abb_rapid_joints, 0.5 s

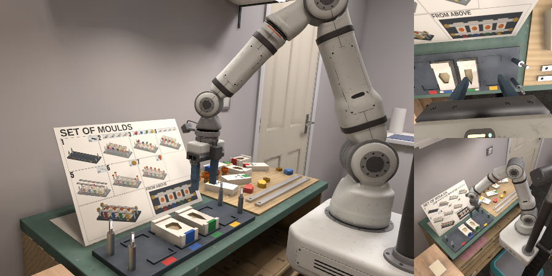R joints -30 17 124 0 39 29, 419 211 1000, 0 0 -100, 2 -100 0, 67. Torso joints 545. Base. Camera -123 848 1286, 64 -75 -18, -75 -66 6
MoveAbsJ [-30.4,17.1,123.9,0.2,39.0,28.8], vmax, fine, tool0;
g_MoveTo 66.8;
Set_torso [544.7];
Set_base [0.0,0.0,0.0];

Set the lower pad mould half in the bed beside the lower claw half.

MoveAbsJ [-10.0,16.8,121.8,-0.1,41.2,8.4], vmax, fine, tool0;
Set_base [-0.1,0.0,0.0];
